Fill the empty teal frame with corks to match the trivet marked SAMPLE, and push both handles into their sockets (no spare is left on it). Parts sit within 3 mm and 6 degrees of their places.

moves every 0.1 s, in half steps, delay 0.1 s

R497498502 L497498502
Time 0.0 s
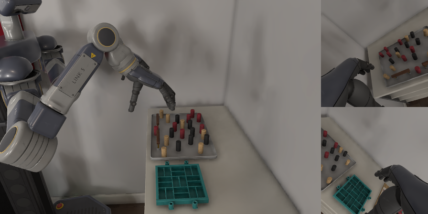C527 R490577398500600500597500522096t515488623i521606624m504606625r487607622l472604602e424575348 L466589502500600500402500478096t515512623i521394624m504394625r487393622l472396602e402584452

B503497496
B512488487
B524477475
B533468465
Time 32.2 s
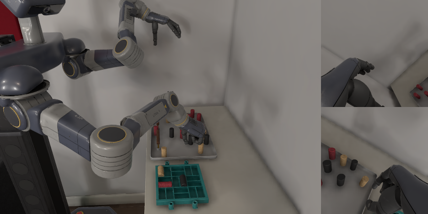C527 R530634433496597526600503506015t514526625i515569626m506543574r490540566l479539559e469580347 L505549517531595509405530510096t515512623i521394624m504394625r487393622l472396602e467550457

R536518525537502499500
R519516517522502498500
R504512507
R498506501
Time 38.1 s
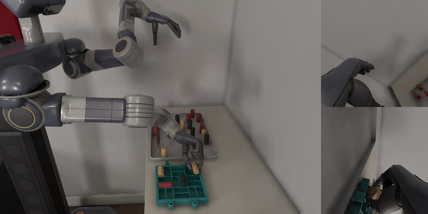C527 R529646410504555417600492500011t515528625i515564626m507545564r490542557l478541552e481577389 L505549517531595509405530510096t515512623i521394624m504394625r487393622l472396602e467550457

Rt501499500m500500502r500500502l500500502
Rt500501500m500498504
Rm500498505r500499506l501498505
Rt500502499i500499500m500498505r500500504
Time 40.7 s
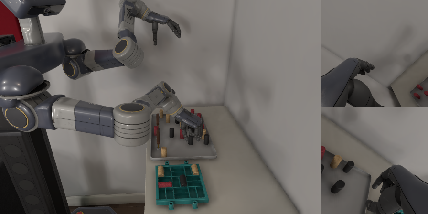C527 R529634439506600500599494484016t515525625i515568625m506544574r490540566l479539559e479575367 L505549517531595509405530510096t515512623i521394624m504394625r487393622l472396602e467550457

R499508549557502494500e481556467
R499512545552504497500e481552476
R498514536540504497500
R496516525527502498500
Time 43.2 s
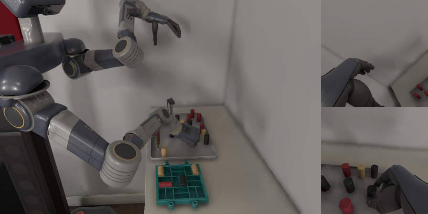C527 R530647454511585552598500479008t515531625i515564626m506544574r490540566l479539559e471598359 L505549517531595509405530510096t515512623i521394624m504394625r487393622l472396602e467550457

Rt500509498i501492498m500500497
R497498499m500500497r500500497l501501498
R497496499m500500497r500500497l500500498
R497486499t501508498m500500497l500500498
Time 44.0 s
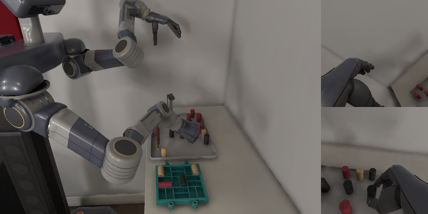C527 R528640452509589545598500481007t515532625i515564625m507544566r490540558l479540553e473591359 L505549517531595509405530510096t515512623i521394624m504394625r487393622l472396602e467550457

R467478456451488508500e520432511
R464488451445488509500r499501499e518438519
R464496451443488510500e516446523
R464500451443488510500e514452529
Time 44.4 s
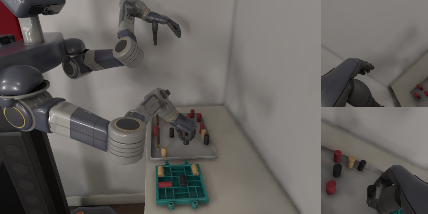C527 R522637442502599513599500489007t515532625i515564625m507544565r490541558l479541552e476581360 L505549517531595509405530510096t515512623i521394624m504394625r487393622l472396602e467550457

R465500449443488510500e513456534
R465500449443488510500e512462537
R463502450443488510500e510468541
R463502450443486510500
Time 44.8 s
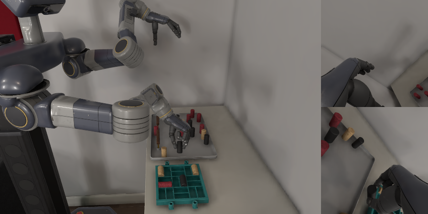C527 R513638427494593465600505498007t515532625i515564625m507544565r490542557l478541552e479569369 L505549517531595509405530510096t515512623i521394624m504394625r487393622l472396602e467550457

R463504450443486510500
R463508450443488510500
R464512451445490509500e506494545
R470516457454490509500
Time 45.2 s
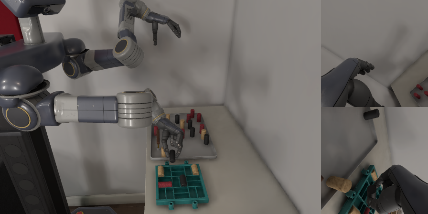C527 R505639414493570429599513504007t515532625i515564625m507544565r490542557l478541552e481567378 L505549517531595509405530510096t515512623i521394624m504394625r487393622l472396602e467550457

R478516467466492506500
R484514481481496504500
R493510492492498502500
R497506499
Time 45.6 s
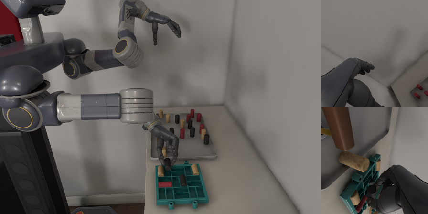C527 R502641409494557418598517505007t515532625i515564625m507544565r490542557l478541552e481568381 L505549517531595509405530510096t515512623i521394624m504394625r487393622l472396602e467550457

R498502501
hold
hold
R498500497503500498500
R498502492504498500500
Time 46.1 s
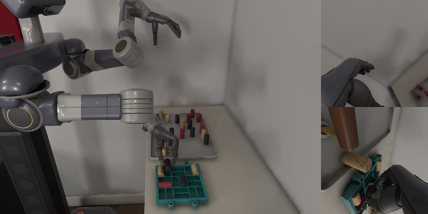C527 R503642409495557418598518506007t515532625i515564625m507544565r490542557l478541552e481569381 L505549517531595509405530510096t515512623i521394624m504394625r487393622l472396602e467550457

R499508494
R499514498502500499500t500506498i501494498
R497514499t500502500i500498500
R497510499t500499500i500501500
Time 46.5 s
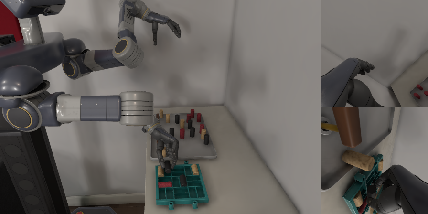C527 R503644408495558419598517507007t515532625i515564625m507544565r490542557l478541552e481570380 L505549517531595509405530510096t515512623i521394624m504394625r487393622l472396602e467550457

R500506500t500498500i500502500
R500504500t500497500i500503500
Rt500497500i500503500
Rt500497500i500501500m500500502r500500502l500500502
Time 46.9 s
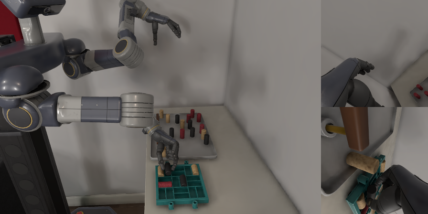C527 R503646408495558419598517507012t515529625i515567626m507544565r490542557l478541552e481571380 L505549517531595509405530510096t515512623i521394624m504394625r487393622l472396602e467550457

Ri500499500m500499506r500498503l501498503
Rm500500506r500499506l500499505
R497498499m500500502
Rm499500502r500500504l500500503
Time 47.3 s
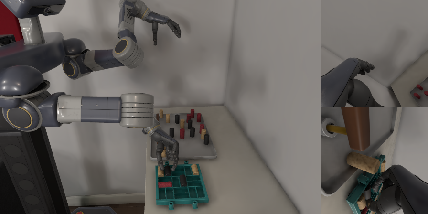C527 R503646408495558419598517507014t515526625i515567626m507543570r490540562l478539556e481571380 L505549517531595509405530510096t515512623i521394624m504394625r487393622l472396602e467550457

Rm499500502
R497492499m500499503r500500502l501500501
R498478501m500500502l501500501
R504462507505498501500m500500502e498472497
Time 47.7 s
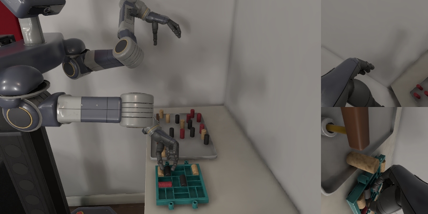C527 R503644408495558419598517507013t515526625i515567626m506543572r490540565l479539559e481570380 L505549517531595509405530510096t515512623i521394624m504394625r487393622l472396602e467550457

R513450522514496504500l500500501
R524450541526496505500t500499500i500502500m500501501
R541462562540494509500
R551478575551490512500
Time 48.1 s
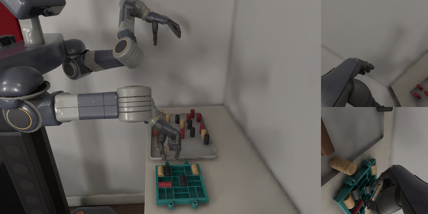C527 R506636414496567426598518511014t515526625i515567626m506543574r490540566l479539560e480564377 L505549517531595509405530510096t515512623i521394624m504394625r487393622l472396602e467550457

R554488580554490512500e497510476
R555494581554490512500e499520482
R556496583555488511500e499536482
R555498581558490512500e498548485
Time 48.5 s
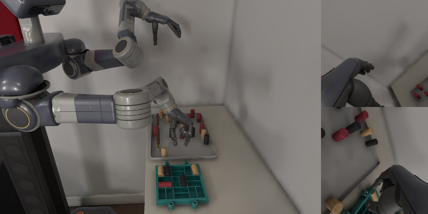C527 R519634435491592461594521528016t515525625i515569626m506544574r490540566l478539560e480568371 L505549517531595509405530510096t515512623i521394624m504394625r487393622l472396602e467550457

R557500580556490513500e499550498
R557502580555490511500e500556512
R556500583557490510500e500560523
R556504583555488511500e498560536
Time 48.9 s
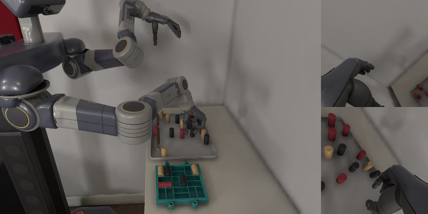C527 R532633454483599500589515542016t515525625i515569626m506544574r490540566l478539560e480579374 L505549517531595509405530510096t515512623i521394624m504394625r487393622l472396602e467550457

R555508581555488511500
R551514575553492511500
R540520560543494510500
R525522543529496506500
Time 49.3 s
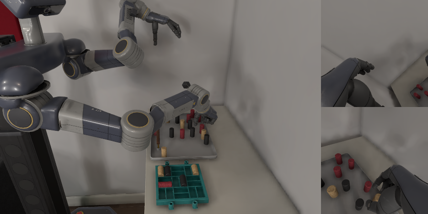C527 R544635472473589536585504553016t515525625i515569626m506544574r490540566l478539560e479591387 L505549517531595509405530510096t515512623i521394624m504394625r487393622l472396602e467550457

R509518523514498501500
R500510507504500500500
hold
hold
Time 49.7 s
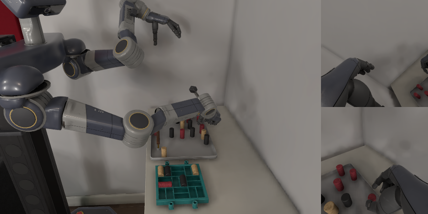C527 R547637477471585544584500554016t515525625i515569626m506544574r490540566l478539560e478593392 L505549517531595509405530510096t515512623i521394624m504394625r487393622l472396602e467550457

R496500498
hold
R496500498
R496502498
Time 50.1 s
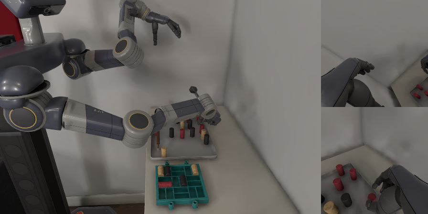C527 R546638477471585544584500554016t515525625i515569626m506544574r490540566l478539560e478593392 L505549517531595509405530510096t515512623i521394624m504394625r487393622l472396602e467550457

R497510495
R497520495
R496528498
R496530500
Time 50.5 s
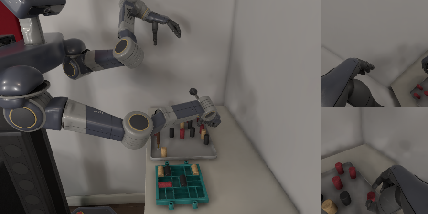C527 R547640476471585544584500554016t515525625i515569626m506544574r490540566l478539560e477594392 L505549517531595509405530510096t515512623i521394624m504394625r487393622l472396602e467550457

R496526500
R497518499
R497510499t501507500i500494500
R496504498
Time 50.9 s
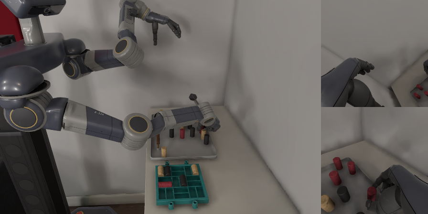C527 R546647477471585544584500554015t515526625i515569626m506544574r490540566l478539560e476597394 L505549517531595509405530510096t515512623i521394624m504394625r487393622l472396602e467550457

R496502498t500507500i500494500
Rt500502499
Rt500505498i501494498m500500499l500500499
Rt500508497i501491497m500500497r500500497l501500497
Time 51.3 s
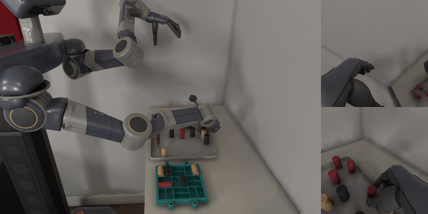C527 R547647477471585544584500554008t515530625i515564626m506544574r490540566l478539560e476597394 L505549517531595509405530510096t515512623i521394624m504394625r487393622l472396602e467550457

hold
Rt501509498m500500497r500500497l501501497
Rm500500497r500500497l501500498
Rm500500497l500500498
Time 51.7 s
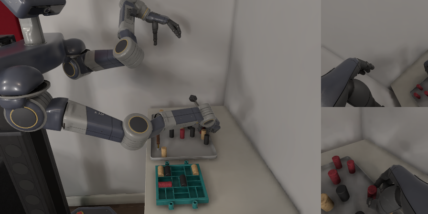C527 R547647477471585544584500554008t515531624i515563625m506544571r490540563l479539557e476597394 L505549517531595509405530510096t515512623i521394624m504394625r487393622l472396602e467550457

Rm500500497r500500497l500500498
R495496499
Rm500500497r500501498l500501498
hold
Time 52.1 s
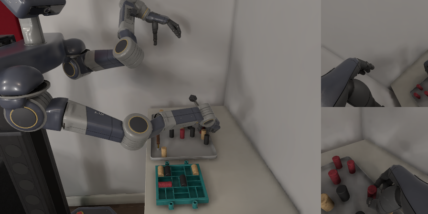C527 R546647477471585544584500554007t515531624i515563625m507544568r490540560l479540554e476597394 L505549517531595509405530510096t515512623i521394624m504394625r487393622l472396602e467550457

hold
R497478499m500500499r500501499l500501499
R497456499
R496436498e511470484
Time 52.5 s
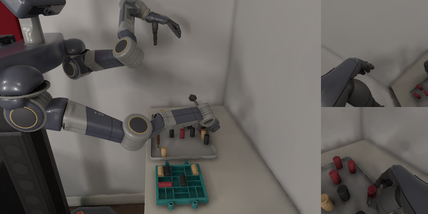C527 R546644477471585544584500554007t515531624i515563625m507544565r490542558l478541552e477596392 L505549517531595509405530510096t515512623i521394624m504394625r487393622l472396602e467550457

R496430493501498497500e510466478
R490444478496492489500
R483468459491488480500
R476486435484482470500
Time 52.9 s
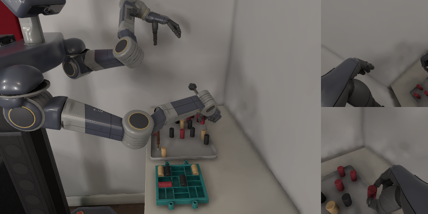C527 R546633475473587542582498557007t515531624i515563625m507544565r490542558l478541552e478591387 L505549517531595509405530510096t515512623i521394624m504394625r487393622l472396602e467550457

R473494418479476461500
R469496412476474456500
R466496411476472456500e472502405
R466498411476472456500e467498408
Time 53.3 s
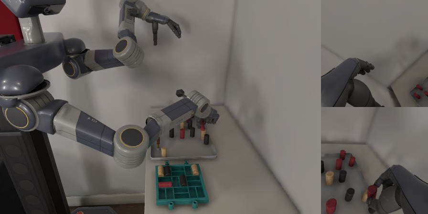C527 R541631455498597524567484572007t515531624i515563625m507544565r490542558l478541552e474593361 L505549517531595509405530510096t515512623i521394624m504394625r487393622l472396602e467550457

R466500411476472456500
R466500411476472456500
R468500410476474456500e441512419
R468500410477474458500e437506424
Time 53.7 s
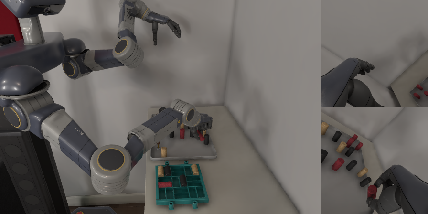C527 R536631437524596510547479586007t515531624i515563625m507544565r490542558l478541552e466594347 L505549517531595509405530510096t515512623i521394624m504394625r487393622l472396602e467550457

R468502410477474458500e427510427
R468502410476474456500e421510433
R468504410476474456500e412508438
R470514409476472456500e406510446
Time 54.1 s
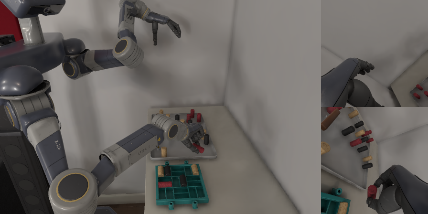C527 R529631413558581502519484597007t515531624i515563625m507544565r490542558l478541552e444597326 L505549517531595509405530510096t515512623i521394624m504394625r487393622l472396602e467550457

R471526411477474458500e400518457
R477538425480478463500e414528476
R483544443484484472500
R491538468491490484500
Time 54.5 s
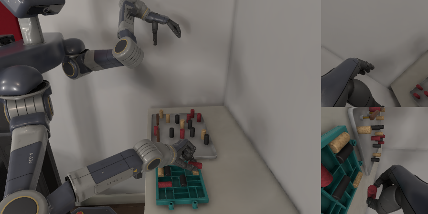C527 R525636397577563503500495600007t515531624i515563625m507544565r490542558l478541552e428601320 L505549517531595509405530510096t515512623i521394624m504394625r487393622l472396602e467550457

R496528489496496493500
R497514499
hold
hold
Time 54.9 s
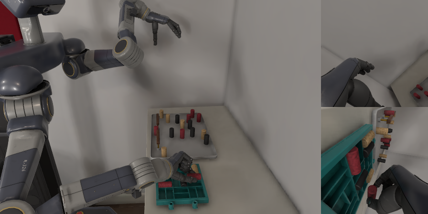C527 R524642393582557504496499600007t515531624i515563625m507544565r490542558l478541552e421607322 L505549517531595509405530510096t515512623i521394624m504394625r487393622l472396602e467550457

hold
hold
R499498503
R500500504
hold
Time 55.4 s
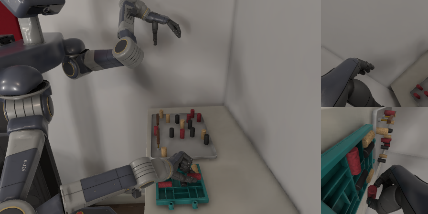C527 R524642393582557504496500600007t515531624i515563625m507544565r490542558l478541552e422606322 L505549517531595509405530510096t515512623i521394624m504394625r487393622l472396602e467550457

hold
R498498501
hold
R499498498
R502500496499498498500
R504506495
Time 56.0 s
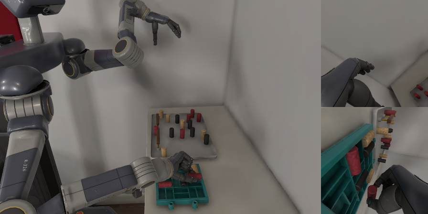C527 R524642393582557504496499600007t515531624i515563625m507544565r490542558l478541552e422606322 L505549517531595509405530510096t515512623i521394624m504394625r487393622l472396602e467550457

R501514497
R498518501t500504499i500496499
R497516502t500499500i500499500
R497510502t500498500i500501500
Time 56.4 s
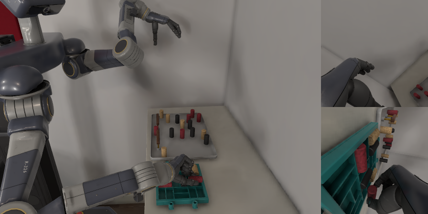C527 R525646392582557504495500600008t515531624i515564626m507544565r490542558l478541552e421610323 L505549517531595509405530510096t515512623i521394624m504394625r487393622l472396602e467550457

R498504501t500497500i500503500
R498502501t500497500i500504500
Ri500503500
Ri500501500m500499503r500500502l500499502
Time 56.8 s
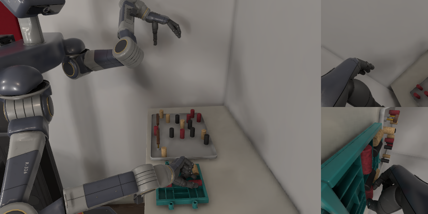C527 R525647392582557504495500600012t515528625i515566626m507544565r490542558l478541552e421610324 L505549517531595509405530510096t515512623i521394624m504394625r487393622l472396602e467550457

Rm500500506l501497503
Rm500501505r500499506l500499503
R498488501m500501504e509484492
R499474503r500499505l500500502e512476488
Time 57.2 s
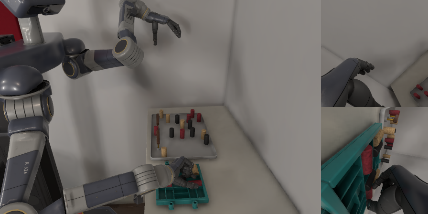C527 R525647392582557504495500600014t515526625i515568626m507544570r490541562l478540555e421609323 L505549517531595509405530510096t515512623i521394624m504394625r487393622l472396602e467550457

R501456509502502503500m499500502r500500502
R504442519508508509500m499500502r500500502
R509446532516516519500t500499500i500501500l501500502
R517462545525522527500m500500502
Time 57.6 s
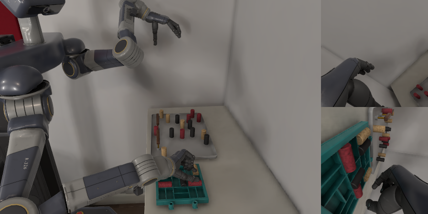C527 R526637394579561503499495600014t515526625i515568626m506544573r490541566l478539557e428600320 L505549517531595509405530510096t515512623i521394624m504394625r487393622l472396602e467550457

R521480555531528533500t500499500
R522490557532530535500l500500502
R520494558533530536500l500500501
R520496558533530536500
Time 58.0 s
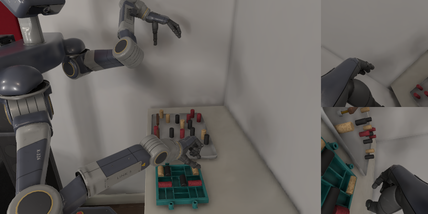C527 R530634404565576504520479596016t515525625i515569626m506544574r490541566l479539559e437599324 L505549517531595509405530510096t515512623i521394624m504394625r487393622l472396602e467550457

R522496557532532535500
R522496557532532535500e546520543
R521496555533530536500e544516544
R521496555533530536500e539518547
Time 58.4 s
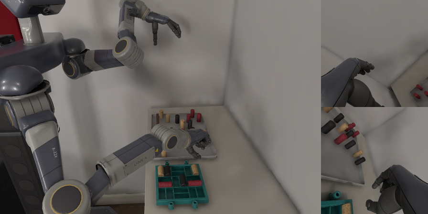C527 R534634417544589511548466581016t515526625i515569626m506544574r490541566l479539559e448604333 L505549517531595509405530510096t515512623i521394624m504394625r487393622l472396602e467550457

R521498555532530535500e536518549
R521498555532532535500e534516550
R521498555532532535500e533512548
R521498552534530534500
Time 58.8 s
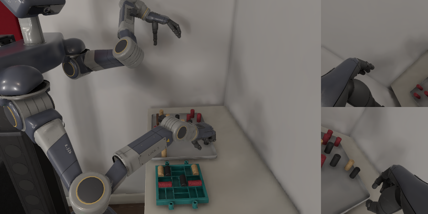C527 R539634431520594529577467554016t515526625i515569626m506544574r490541566l479539559e458608346 L505549517531595509405530510096t515512623i521394624m504394625r487393622l472396602e467550457

R521500552534530534500
R520500553532530535500
R520502553532530535500
R520506553532530535500
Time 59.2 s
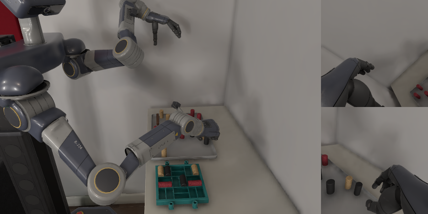C527 R544634444504587549594480528016t515526625i515569626m506544574r490541566l479539559e463610357 L505549517531595509405530510096t515512623i521394624m504394625r487393622l472396602e467550457

R517510548528528532500
R512514537522522526500e511502535
R507514524516514516500e506502522
R503510512509508507500
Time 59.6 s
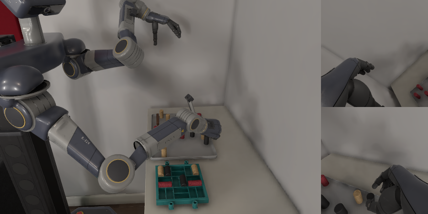C527 R547636453496577564600497509016t515526625i515569626m506544574r490541566l479539559e466611364 L505549517531595509405530510096t515512623i521394624m504394625r487393622l472396602e467550457

R499506503
hold
hold
hold
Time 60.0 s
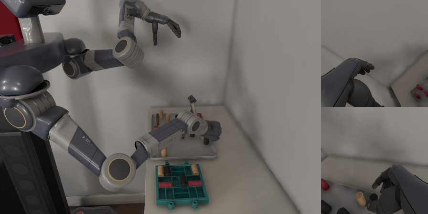C527 R548638455496574567600500505016t515526625i515569626m506544574r490541566l479539559e466612365 L505549517531595509405530510096t515512623i521394624m504394625r487393622l472396602e467550457

R498502497
R497508495499500498500
R497516495
R497524499
R497530499
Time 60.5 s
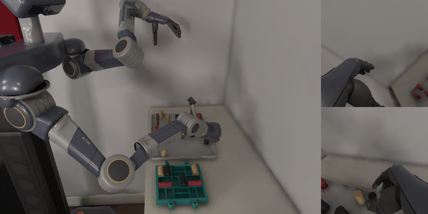C527 R548640454497574567600500505016t515526625i515569626m506544574r490541566l479539559e465613365 L505549517531595509405530510096t515512623i521394624m504394625r487393622l472396602e467550457

R497530502
R498522501
R497512499t501505500i500495500
R497506499t500506500i500494500
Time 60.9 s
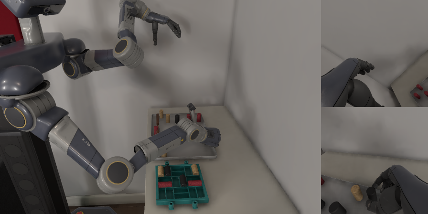C527 R548646454497574567600500505016t515526625i515569626m506544574r490541566l479539559e463615366 L505549517531595509405530510096t515512623i521394624m504394625r487393622l472396602e467550457

Ri500494500
R498500501t500505500i500493500
Rt500503499i500495499
R497500499t501507497i501492497m500500497r500500497l500500498
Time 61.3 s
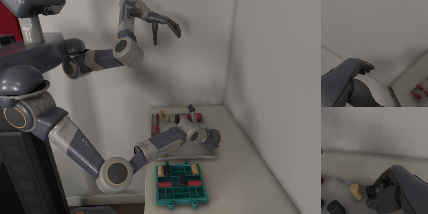C527 R548647454497574567600500505009t515530625i515563627m506544574r490541566l479539559e463616367 L505549517531595509405530510096t515512623i521394624m504394625r487393622l472396602e467550457

hold
Rt501510498i502491498m500500497r500500497l501500497
Ri501491498m500500497r500500497
Rm500500497r500500497l501501498
